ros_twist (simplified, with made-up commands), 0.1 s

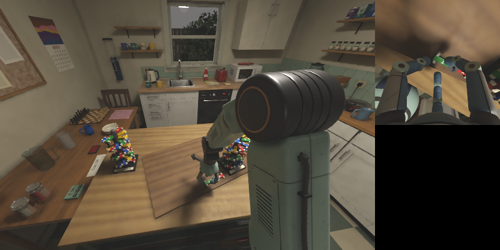R 355 -84 960, -1 -1 -100, 0 -100 1, 33, tips 0 -25 146, 21 12 146, -21 13 146. Base. Head -25 35. Camera 52 172 1573, 75 -35 -57, -42 -91 0

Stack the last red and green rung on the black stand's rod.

twist: {linear: {x: 0.005, y: 0.000, z: -0.013}, angular: {x: 0.00, y: 0.00, z: 0.00}}
gripper: {position: 0.033}
thumb: {thumb_x: 0.000, thumb_y: 0.000, thumb_z: 0.000}
index: {index_x: 0.000, index_y: 0.000, index_z: 0.000}
middle: {middle_x: 0.000, middle_y: 0.000, middle_z: 0.000}
cmd_vel: {linear: {x: 0.000, y: 0.000}, angular: {z: 0.00}}
head: {pan: 0.00, tilt: 0.00}
